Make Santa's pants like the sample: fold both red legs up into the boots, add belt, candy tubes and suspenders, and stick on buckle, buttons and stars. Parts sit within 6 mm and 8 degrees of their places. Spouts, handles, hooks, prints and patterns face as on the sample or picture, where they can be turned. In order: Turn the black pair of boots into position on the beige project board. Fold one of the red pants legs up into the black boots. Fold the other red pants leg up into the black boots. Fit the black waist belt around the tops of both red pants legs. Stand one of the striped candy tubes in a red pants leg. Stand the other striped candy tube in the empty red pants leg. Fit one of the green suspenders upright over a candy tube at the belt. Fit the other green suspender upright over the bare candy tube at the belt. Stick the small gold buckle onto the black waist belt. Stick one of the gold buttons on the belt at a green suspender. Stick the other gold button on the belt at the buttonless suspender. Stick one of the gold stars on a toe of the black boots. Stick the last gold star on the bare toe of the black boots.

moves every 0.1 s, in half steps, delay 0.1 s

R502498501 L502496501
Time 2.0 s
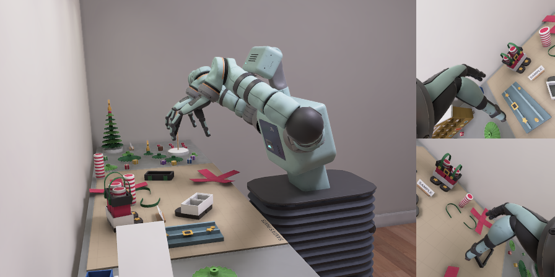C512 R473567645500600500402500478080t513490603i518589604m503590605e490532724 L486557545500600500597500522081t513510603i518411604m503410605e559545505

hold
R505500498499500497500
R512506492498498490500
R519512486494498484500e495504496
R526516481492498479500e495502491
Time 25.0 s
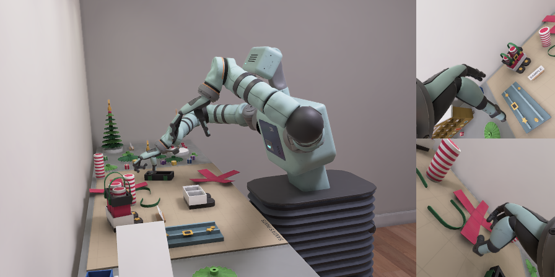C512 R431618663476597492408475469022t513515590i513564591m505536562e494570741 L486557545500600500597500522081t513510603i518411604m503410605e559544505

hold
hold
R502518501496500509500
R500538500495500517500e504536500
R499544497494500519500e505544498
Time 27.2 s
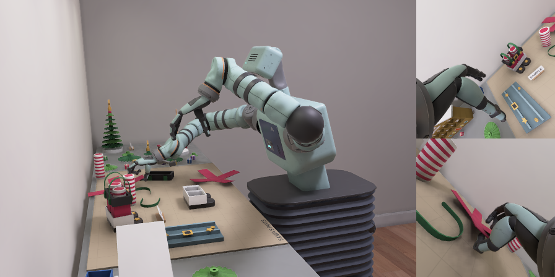C512 R422622660455588485417452472015t514519590i514558591m505536562e494580739 L486557545500600500597500522081t513510603i518411604m503410605e559544505

R498486499498500506500t500502500i500495500
R498486499498500506500t501503500i501495500
R498488499t501503500
R498488499498500504500t501504500i501495500
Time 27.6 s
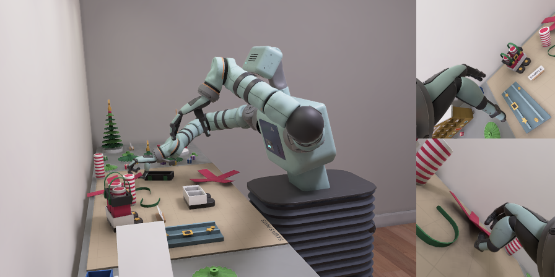C512 R421620659452586484419449472009t515523591i515552591m505536562e494580739 L486557545500600500597500522081t513510603i518411604m503410605e559544505

R498486499498500506500t500504500i500495500
R498486499498500506500t500504500i500495500
R498488499t500503500i500495500
R498488499498500504500t500503500i501495500
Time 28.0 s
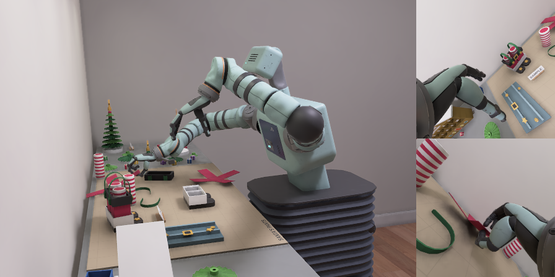C512 R420618659449584482420446473003t515526591i515547592m505536562e494580739 L486557545500600500597500522081t513510603i518411604m503410605e559544505

R498486499t500503500i501495500
R498486499499500502500t500504500
R498482499500500504500t500505500e493490495
R498478499t500502498i500497498
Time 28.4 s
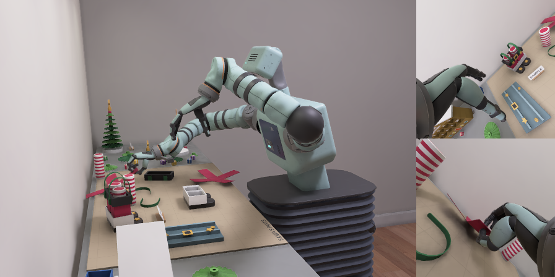C512 R419615659447583482421444473000t515529591i516543592m505536562e494579739 L486557545500600500597500522081t513510603i518411604m503410605e559544505

R498474499499500502500t501506496i501493495m500500498
R496468498t501510494i502489492m500500497
R492462499499500502500t501511494
R488454497t501512494i502489492m500500497
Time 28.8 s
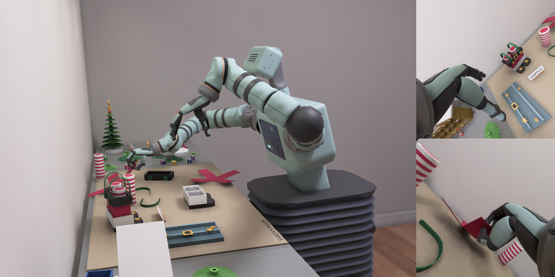C512 R418609658446582482422443474000t515531590i517541591m505537560e493576739 L486557545500600500597500522081t513510603i518411604m503410605e559544505

R485444496
R483442493m500500497
R491462496
R498484499
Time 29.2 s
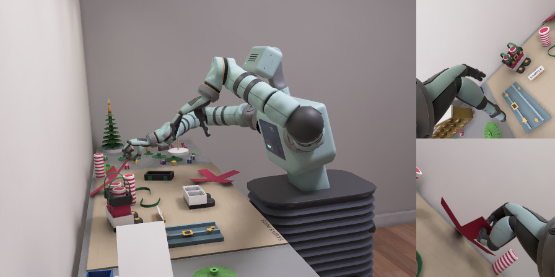C512 R414599657446582482422443474000t515531590i516541591m505537557e491571738 L486557545500600500597500522081t513510603i518411604m503410605e559544505

Rm500500497
hold
hold
Lt500501500i500499500
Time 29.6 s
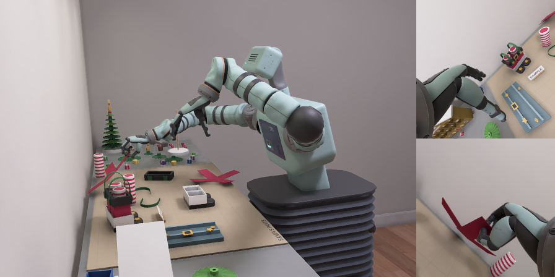C512 R414598657446582482422443474000t515531590i516541591m505538556e491571738 L486557545500600500597500522081t513510603i518411604m503410605e559544505

Rm500500498 Lt500506498i500493497m500496498
Lt499513493i500490494m500489494
Lt500517489i500483489m500484490
Lt500515488i500484488m500484488
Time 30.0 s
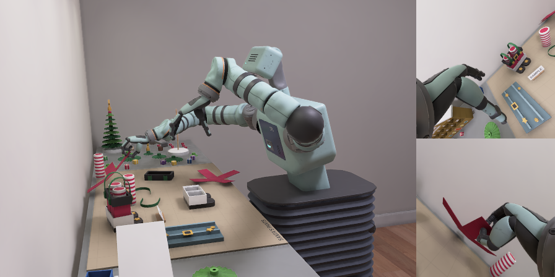C512 R414598657446582482422443474000t515531590i516541591m505538555e491571738 L486557545500600500597500522081t512522598i518403601m503401600e559544505

Lt501510491m500489491
Lt500505495i500493493m500493495
Li500497496m500497498
hold
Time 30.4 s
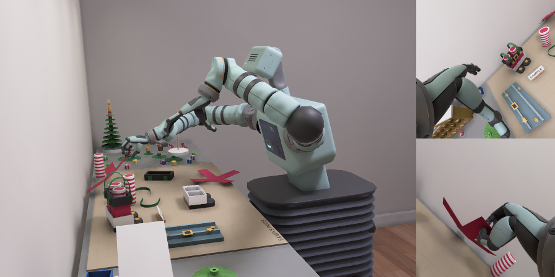C512 R414598657446582482422443474000t515531590i516541591m505538554e491571738 L486557545500600500597500522081t513531589i518390591m503390592e559544505

R502472501500498500500
R502426501503494497500e499450502
R504396502504490495500e500428500
R506390501504488495500
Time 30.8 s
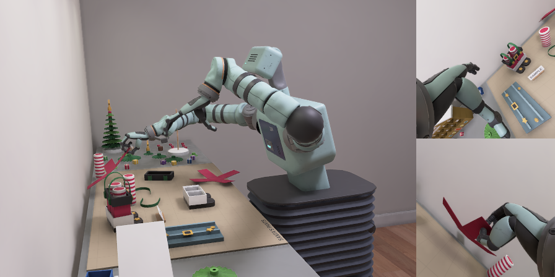C512 R414585657448583481423445469000t515531590i516541591m505538554e491562738 L486557545500600500597500522081t513531589i518390590m503389591e559544505

R515400500505484493500
R528416497506482492500
R544436495508478491500
R560454493509476489500
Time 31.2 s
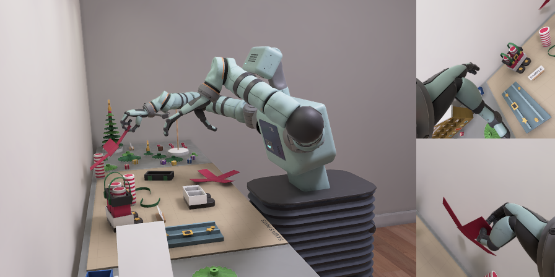C512 R420568656456587479425451456000t515531590i516541591m505538554e494550740 L486557545500600500597500522081t513531589i518390590m503389591e559544505

R575472489510472487500
R586486487513468486500
R593494486513468486500
R593498486513468484500
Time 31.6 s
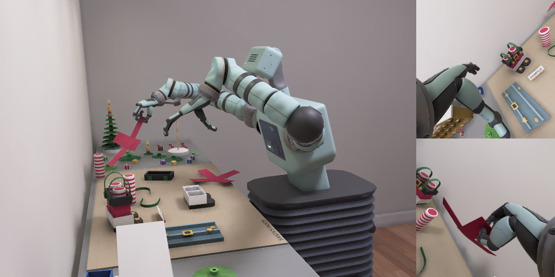C512 R436564654467592478431461439000t515531590i516541591m505538554e500545743 L486557545500600500597500522081t513531589i518390590m503389591e559544505

R594498484512466483500
R592500483512466483500
R585500484508466486500
R577498483504468491500
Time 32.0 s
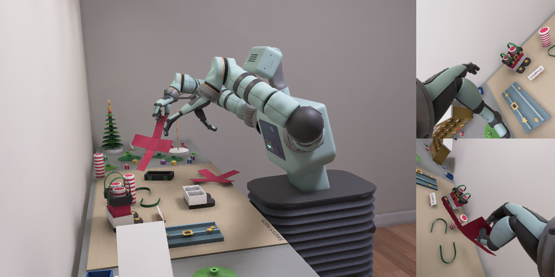C512 R456564650483596480445474420000t515531590i516541591m505538554e502543745 L486557545500600500597500522081t513531589i518390590m503389591e559544505

R566500483497468492500e505500504 L507508518501500494500
R555500483491470496500e505504504 L515524552504500480500
R543500481485470500500e502512505 L520536576506500472500
R533500479480470502500t501513493i502490493m500500498 L521540583507500468500
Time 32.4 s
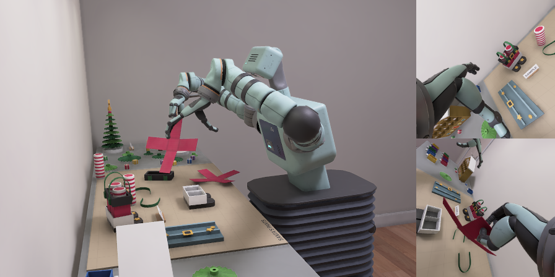C512 R469564646491596474464472411000t515531590i516541591m505538554e504543747 L488561553510599502597490522081t513531589i518390590m503389591e552543507

R527504479475472502500 L522540581509498469500
R524510475474472504500 L522542581509498469500
R523518473474472504500 L522542581507500468500
R520530469474472504500 L522542579506500470500
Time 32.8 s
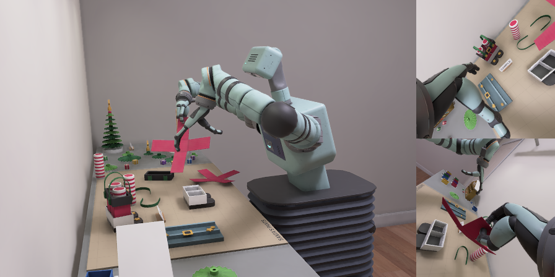C512 R475567639497588453487453413000t515531590i516541591m505539553e503550748 L494572573536593508590463522081t512531589i518390590m503389591e539541514

R515546465473472506500 L522542581508500471500
R512558462473472506500 L522540581509500469500e437518540
R510568461474472504500 L522540579509500469500e435526546
R509574458474472504500 L522542579509498469500
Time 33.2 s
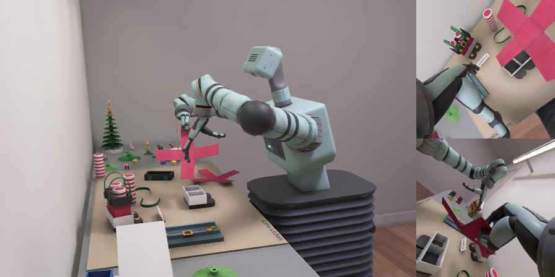C512 R478577632504579439505439421000t515531590i516541591m505539553e496570743 L498579589554583512581445520081t512531589i518390590m503389591e526543523

R510578456473472506500 L519534563508498477500
R511576455473472506500 L510512528505500489500
R511558465481480505500e508612440
R508526482492492503500
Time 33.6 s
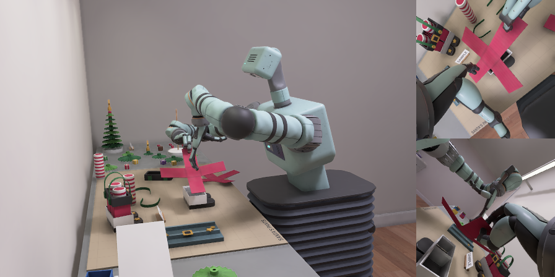C512 R480595621517565426523424439000t515531590i516541591m505539553e495599731 L501585599565574516572433518081t512531589i518390590m503389591e520545528

hold
R502496501499500502500
L502498501
hold
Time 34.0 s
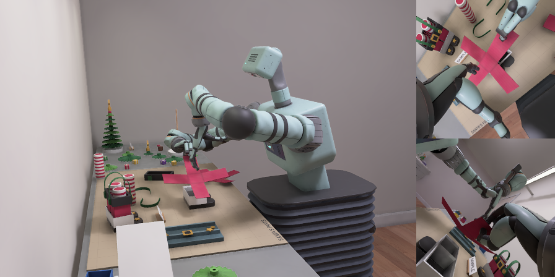C512 R480595621517564425524424440000t515531590i516541591m505539553e496601730 L502585599565574516572433518081t512531589i518390590m503389591e520546528

hold
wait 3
L503496499
hold
L504496500
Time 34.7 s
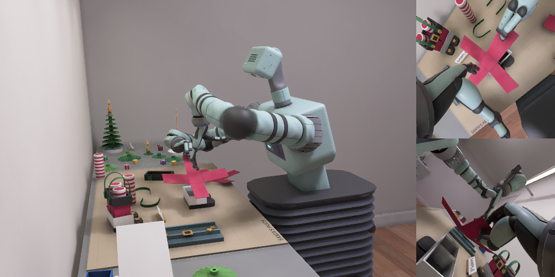C512 R480595621517564425524424440000t515531590i516541591m505539553e496601730 L502585599565574516572433518081t512531589i518390590m503389591e520545528

hold
hold
hold
R503506493514500502500 L495518522
R505514489526502505500 L489536541
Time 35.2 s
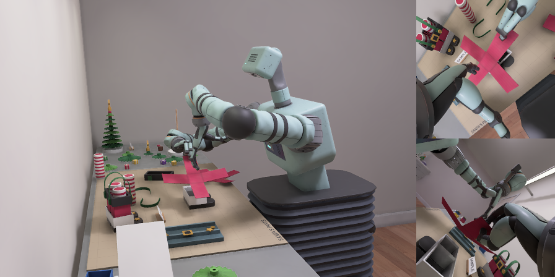C512 R480596621517565426524425439000t515531590i516541591m505539553e494599730 L502585600565574516572433518081t512531589i518390590m503389591e519546530

R504520491526502505500 L491542535
R505522493520500504500 L498540521
R504524495512500503500 L501538509e489538504
R503526497 L504534502e494538499
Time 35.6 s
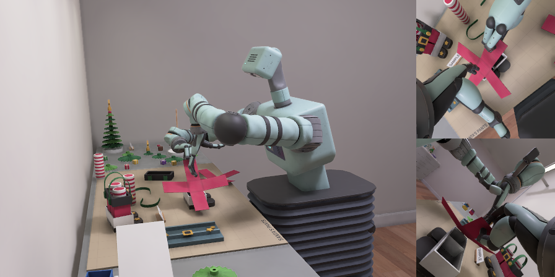C512 R480602619514578439526437426000t515531590i516541591m505539553e491592730 L500596606565574516572433518081t512531589i518390590m503389591e514553534

R503528497504500502500 L503530499
R503528499 L503528499
R503514499 L502524501
R503502499 L502522501
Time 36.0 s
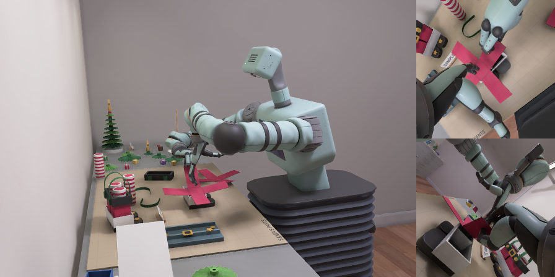C512 R480608619513579440526439425000t515531590i516541591m505539553e492595729 L500602606565574516572433518081t512531589i518390590m503389591e514558533

L503520499
L503518499
L503510499
hold
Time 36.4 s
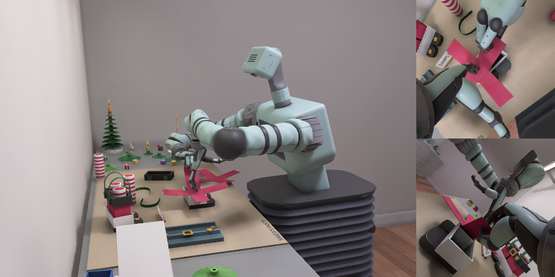C512 R481608619513579440526439425000t515531590i516541591m505539553e492595729 L500607606565574516572433518081t512531589i518390590m503389591e513561533

hold
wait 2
R502498501 L502498501
R501500503500502500500 L500500500
R502502501 L500502500
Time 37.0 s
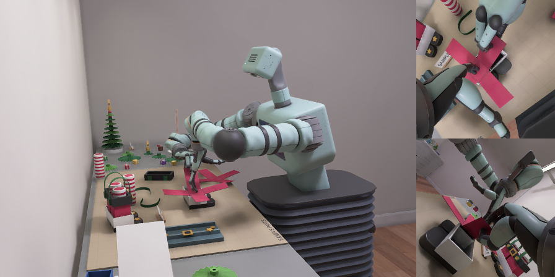C512 R480608619513579440526439425000t515531590i516541591m505539553e492595729 L500607606565574516572433518081t512531589i518390590m503389591e513562533

L503502499
L503502499
R502498501
hold
